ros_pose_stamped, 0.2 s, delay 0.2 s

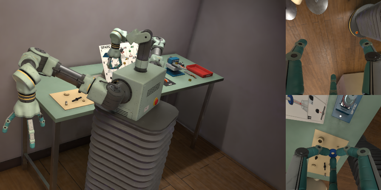R 420 -398 178, 0 0 -100, -86 51 0, 19, tips 0 -19 133, 14 8 133, -15 8 133. L 187 579 257, 0 0 -100, 0 -100 0, 142, tips 0 82 147, 71 -41 147, -71 -41 147. Base. Camera -564 1287 987, 35 -82 -45, -87 -46 18
right_pose: {position: {x: 0.4199, y: -0.3975, z: 0.1784}, orientation: {x: -0.495, y: 0.869, z: 0.002, w: 0.002}}
right_gripper: {position: 0.0188}
right_thumb: {thumb_x: 0.0000, thumb_y: -0.0186, thumb_z: 0.1326}
right_index: {index_x: 0.0140, index_y: 0.0083, index_z: 0.1328}
right_middle: {middle_x: -0.0153, middle_y: 0.0082, middle_z: 0.1328}
left_pose: {position: {x: 0.1865, y: 0.5788, z: 0.2573}, orientation: {x: 1.000, y: 0.000, z: -0.001, w: 0.001}}
left_gripper: {position: 0.1421}
left_thumb: {thumb_x: 0.0000, thumb_y: 0.0820, thumb_z: 0.1466}
left_index: {index_x: 0.0711, index_y: -0.0411, index_z: 0.1465}
left_middle: {middle_x: -0.0711, middle_y: -0.0410, middle_z: 0.1465}
base: {forward: 0.0000, left: 0.0000, turn_left: 0.000}

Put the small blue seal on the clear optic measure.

right_pose: {position: {x: 0.3796, y: -0.5017, z: 0.1961}, orientation: {x: -0.594, y: 0.804, z: 0.002, w: 0.001}}
right_gripper: {position: 0.0041}
right_thumb: {thumb_x: 0.0000, thumb_y: -0.0132, thumb_z: 0.1296}
right_index: {index_x: 0.0077, index_y: 0.0022, index_z: 0.1276}
right_middle: {middle_x: -0.0067, middle_y: 0.0048, middle_z: 0.1272}
left_pose: {position: {x: 0.1866, y: 0.5787, z: 0.2574}, orientation: {x: 1.000, y: 0.000, z: -0.001, w: 0.001}}
base: {forward: 0.0000, left: 0.0002, turn_left: 0.000}
